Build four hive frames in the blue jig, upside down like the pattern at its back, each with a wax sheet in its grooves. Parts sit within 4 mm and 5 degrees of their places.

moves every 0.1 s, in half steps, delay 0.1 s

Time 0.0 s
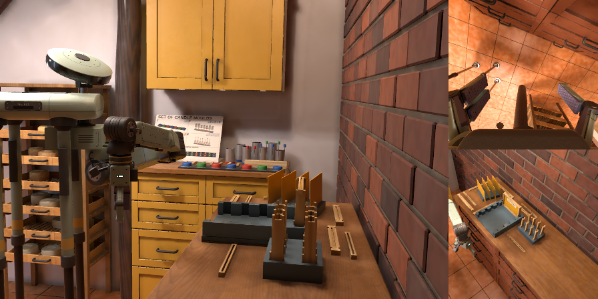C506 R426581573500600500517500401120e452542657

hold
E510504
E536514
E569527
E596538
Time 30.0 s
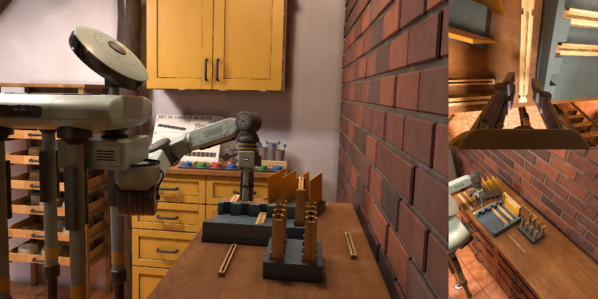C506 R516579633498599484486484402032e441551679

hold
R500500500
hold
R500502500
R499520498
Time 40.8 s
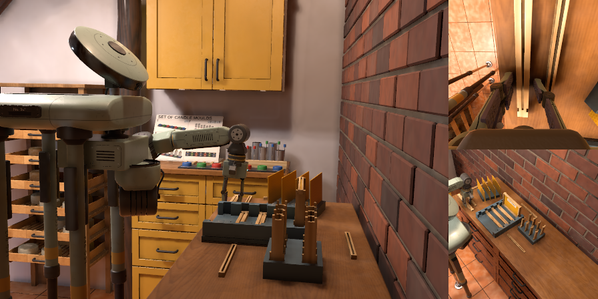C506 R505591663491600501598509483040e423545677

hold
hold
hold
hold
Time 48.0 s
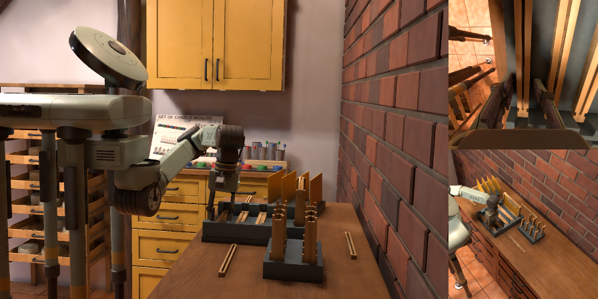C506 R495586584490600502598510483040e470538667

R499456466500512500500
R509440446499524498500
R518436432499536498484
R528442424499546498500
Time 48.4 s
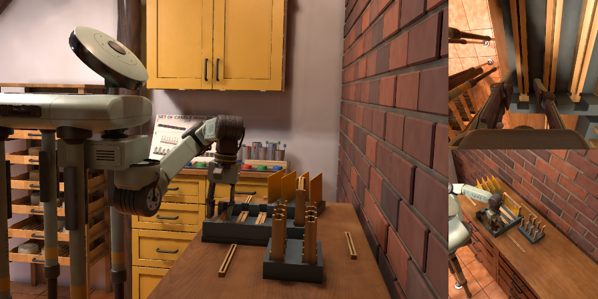C506 R496577577491600502596509474040e477533661

R538450421499554498500
R544458419497556497500
R544466419497552497500e564490418
R545468416497552497500e557488414
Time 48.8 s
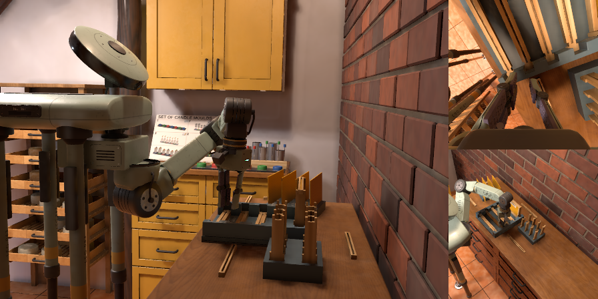C506 R503566560494600504579507439024e494528644

R545470410497552497500
R543472406497550497500
R544474402497548497500
R541478405497548497500
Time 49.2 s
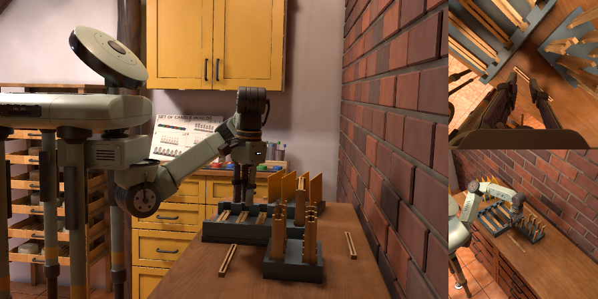C506 R513559540497600504550505414024e506527623

R540478403495552498500
R540480408495552498500
R538486415495550498500
R534492422495546498500
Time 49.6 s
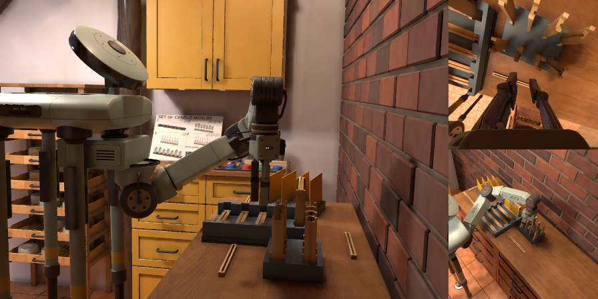C506 R521553519498600503514503401024e513528600

R530498434497538497500
R521504452497526497500
R515510469497516499500
hold
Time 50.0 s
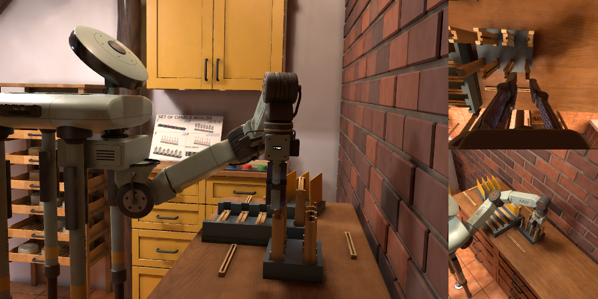C506 R527552505499600501485501401024e514530585

hold
hold
R500500500
R502508499
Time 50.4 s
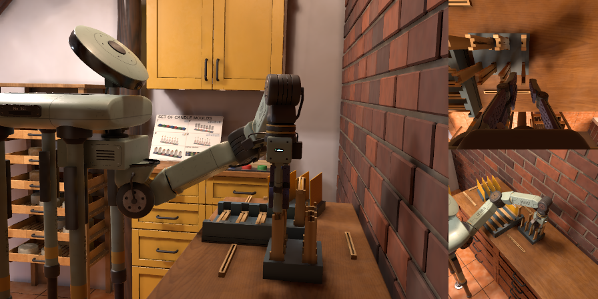C506 R528553503500600500482500402024e514530584

R500526500
R500546500
R502562499
R502570499
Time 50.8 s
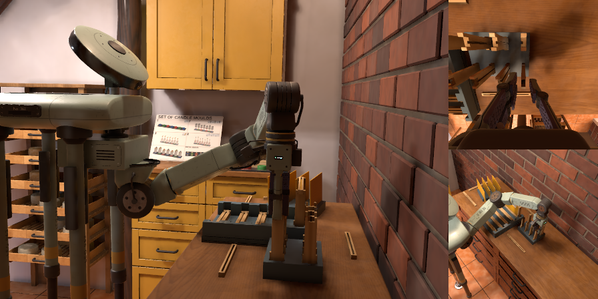C506 R528559503500600500482500402024e516533585

R500568500
R500552500
R500536500
R500520500
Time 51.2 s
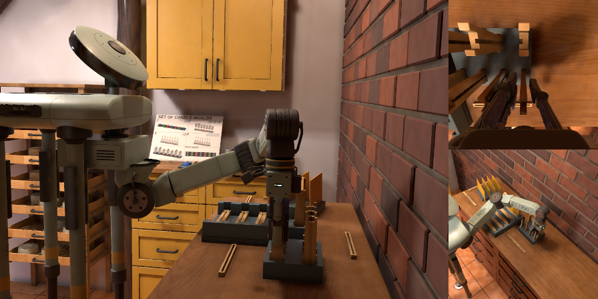C506 R528573503500600500483500402024e519540588

R500508500
hold
R500500500500500500476
hold
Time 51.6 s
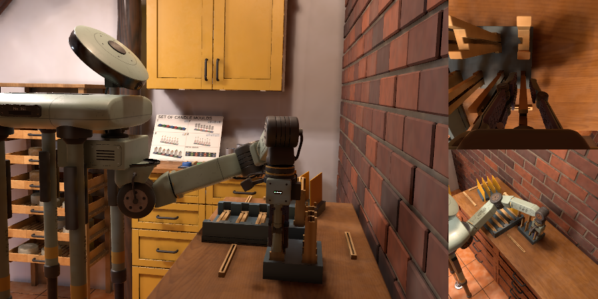C506 R528576503500600500483500402024e519541589

hold
hold
hold
hold
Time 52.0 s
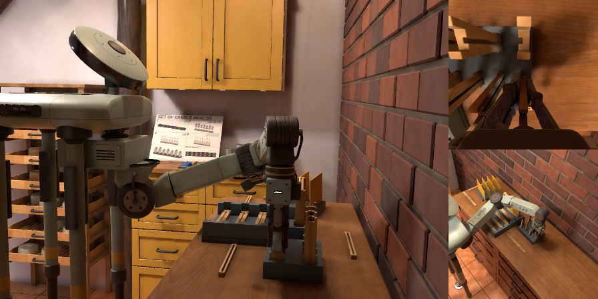C506 R528576503500600500483500402009e519541589

hold
hold
R500498500
R500482500
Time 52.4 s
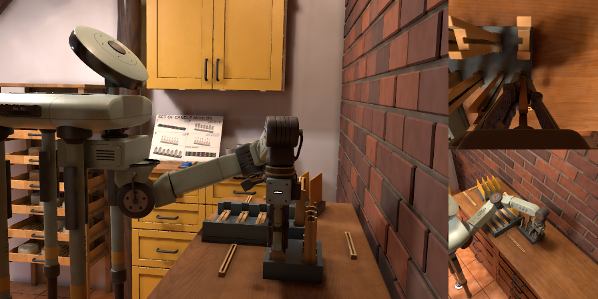C506 R528576503500600500483500402009e519541589

R500460500
R500446500
R499442498
R500460500
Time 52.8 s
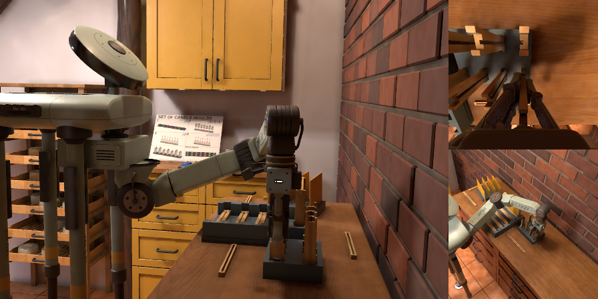C506 R528568503500600500483500402009e518538588

R500484500
hold
hold
R484480502
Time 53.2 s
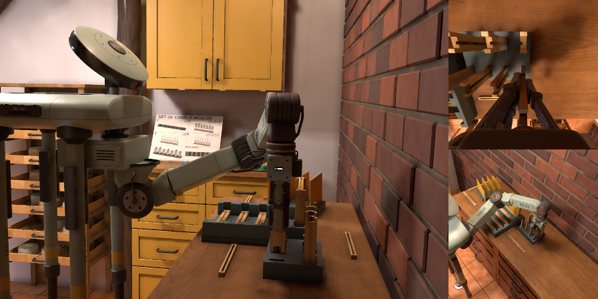C506 R529563503500600500483500402009e517535586

R467460509
R458444536
R457442570
R471456599
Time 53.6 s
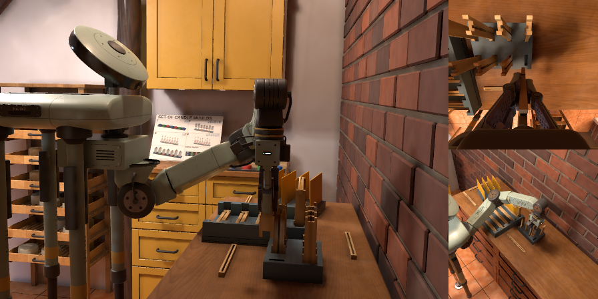C506 R521554508500600500482500402009e515531589

R489472620
R515490626e482504612
R532506627e472506614
R541518621e471516605
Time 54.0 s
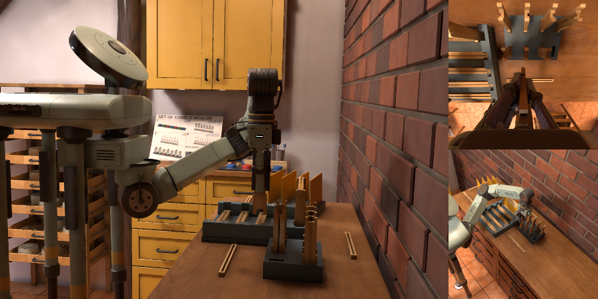C506 R521549534500600499483499402009e512530611

R548526617e467518599
R547536611e455508594
R546546600502498499500e450504586
R535550562e462500556
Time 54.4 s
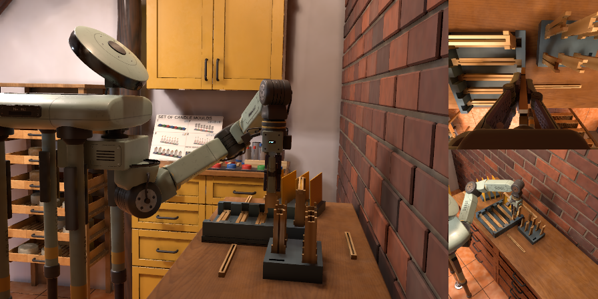C506 R531556559500600500483499401009e504533634

R523556528e483510531
R512548498
R505534483
R499518485
